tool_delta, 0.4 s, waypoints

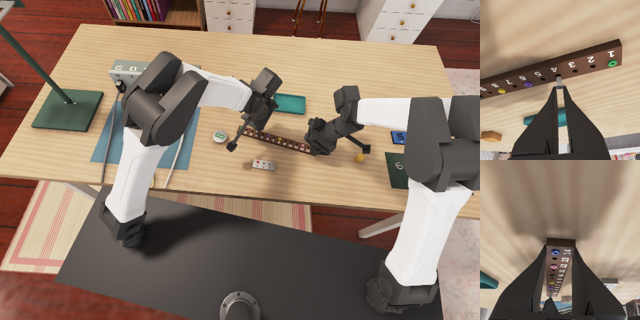R 250 709 394, -48 87 15, -32 -1 -95, 29. L 60 688 463, 28 87 41, -82 0 57, 8. Camera 726, 0 89 45, 100 0 0

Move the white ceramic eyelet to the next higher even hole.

R500500500500501500490 L503499508500500500492
